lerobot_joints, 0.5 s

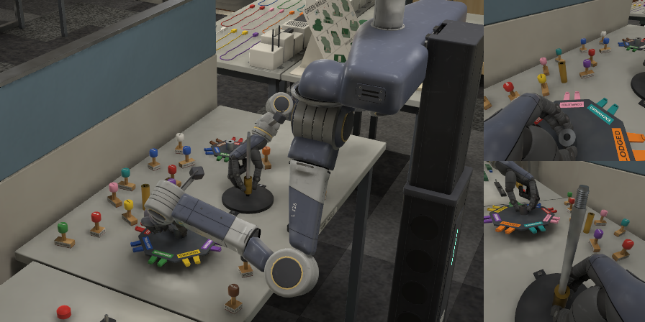R joints 69 47 -103 101 76 -52 -4, 386 -71 43, -31 36 -88, 77 64 -1, 13, tips 17 31 124, 24 59 126, 6 59 125, -10 43 56, -22 41 51. L joints 90 34 -85 99 71 -72 -13, 421 220 64, -17 -45 -88, -94 34 0, 18, tips 15 -29 124, 23 -62 125, 6 -63 125, -10 -40 59, -22 -40 54. Torso joints 598. Base. Camera -366 1414 1005, 41 -78 -47, -89 -46 1
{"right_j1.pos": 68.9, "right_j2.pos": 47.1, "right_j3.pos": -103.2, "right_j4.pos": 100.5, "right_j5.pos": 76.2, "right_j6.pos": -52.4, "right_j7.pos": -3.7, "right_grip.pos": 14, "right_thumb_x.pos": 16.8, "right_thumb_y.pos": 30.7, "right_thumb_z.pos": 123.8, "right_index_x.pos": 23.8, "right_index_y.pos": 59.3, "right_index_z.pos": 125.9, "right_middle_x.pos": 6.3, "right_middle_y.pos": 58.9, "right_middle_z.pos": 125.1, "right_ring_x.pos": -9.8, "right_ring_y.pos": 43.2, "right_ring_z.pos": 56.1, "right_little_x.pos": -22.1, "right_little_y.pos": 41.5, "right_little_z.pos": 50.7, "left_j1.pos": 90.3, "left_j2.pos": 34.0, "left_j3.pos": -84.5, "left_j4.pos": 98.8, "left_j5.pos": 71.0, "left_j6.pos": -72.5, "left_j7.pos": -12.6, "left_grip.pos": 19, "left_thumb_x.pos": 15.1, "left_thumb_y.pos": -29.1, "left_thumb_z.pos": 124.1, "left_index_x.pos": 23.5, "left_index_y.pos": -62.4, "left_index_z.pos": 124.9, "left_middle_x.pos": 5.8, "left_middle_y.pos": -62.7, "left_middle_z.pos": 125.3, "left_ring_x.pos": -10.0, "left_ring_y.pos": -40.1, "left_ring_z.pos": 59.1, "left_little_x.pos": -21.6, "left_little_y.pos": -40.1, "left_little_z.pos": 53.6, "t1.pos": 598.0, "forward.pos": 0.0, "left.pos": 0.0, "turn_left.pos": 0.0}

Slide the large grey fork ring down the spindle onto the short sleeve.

{"right_j1.pos": 68.9, "right_j2.pos": 46.9, "right_j3.pos": -103.3, "right_j4.pos": 100.3, "right_j5.pos": 76.1, "right_j6.pos": -52.3, "right_j7.pos": -3.8, "right_grip.pos": 0, "right_thumb_x.pos": 16.8, "right_thumb_y.pos": 45.7, "right_thumb_z.pos": 119.8, "right_index_x.pos": 21.8, "right_index_y.pos": 48.3, "right_index_z.pos": 121.9, "right_middle_x.pos": 6.1, "right_middle_y.pos": 52.0, "right_middle_z.pos": 122.7, "right_ring_x.pos": -10.0, "right_ring_y.pos": 42.6, "right_ring_z.pos": 55.9, "right_little_x.pos": -21.4, "right_little_y.pos": 41.6, "right_little_z.pos": 51.4, "left_j1.pos": 88.9, "left_j2.pos": 36.6, "left_j3.pos": -82.9, "left_j4.pos": 101.0, "left_j5.pos": 72.6, "left_j6.pos": -73.5, "left_j7.pos": -9.3, "left_grip.pos": 3, "left_thumb_x.pos": 16.2, "left_thumb_y.pos": -44.8, "left_thumb_z.pos": 119.1, "left_index_x.pos": 22.4, "left_index_y.pos": -55.3, "left_index_z.pos": 122.9, "left_middle_x.pos": 5.4, "left_middle_y.pos": -54.8, "left_middle_z.pos": 121.4, "left_ring_x.pos": -10.0, "left_ring_y.pos": -41.6, "left_ring_z.pos": 56.2, "left_little_x.pos": -21.6, "left_little_y.pos": -41.1, "left_little_z.pos": 51.6, "t1.pos": 598.4, "forward.pos": -0.2, "left.pos": -0.1, "turn_left.pos": 0.0}
